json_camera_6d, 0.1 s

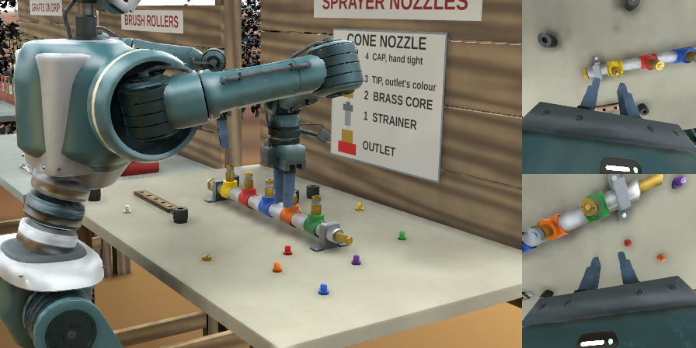R 48 53 1615, 0 97 22, 39 21 -90, 33. L -95 -82 1971, 11 97 23, 14 22 -97, 33. Base. Camera 499, 0 -98 -21
{"right": {"position": [0.048, 0.053, 1.615], "rotation": [0.919, -0.085, 0.385, 0.394, 0.206, -0.895], "gripper": 0.033}, "left": {"position": [-0.095, -0.082, 1.971], "rotation": [0.983, -0.143, 0.112, 0.142, 0.216, -0.966], "gripper": 0.033}, "base": [0.000, 0.000, 0.000]}

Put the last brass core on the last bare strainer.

{"right": {"position": [0.000, 0.073, 1.594], "rotation": [0.919, -0.081, 0.386, 0.394, 0.206, -0.896], "gripper": 0.033}, "left": {"position": [-0.100, -0.092, 1.975], "rotation": [0.990, -0.040, 0.136, 0.141, 0.213, -0.967], "gripper": 0.033}, "base": [0.000, 0.000, 0.000]}
